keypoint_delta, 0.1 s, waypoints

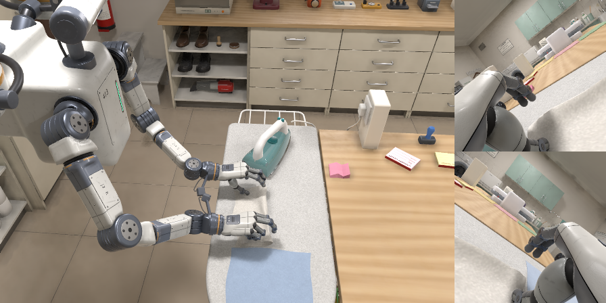R 92 958 717, 68 73 -1, 73 -68 -1, 55, tips 15 12 124, 24 82 125, 6 83 125, -10 40 66, -21 39 60. L 75 958 908, 66 75 -2, -75 66 -2, 55, tips 16 -12 125, 24 -82 126, 6 -82 125, -10 -40 66, -21 -39 59. Camera 1875, -1 66 75, 100 2 0

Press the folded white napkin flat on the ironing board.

R497499500498503500506493500t499494500i500500500m500500500r500500499l500500498 L499499501499501503505494501t498503499i500500500m500500500r500499500l500500500
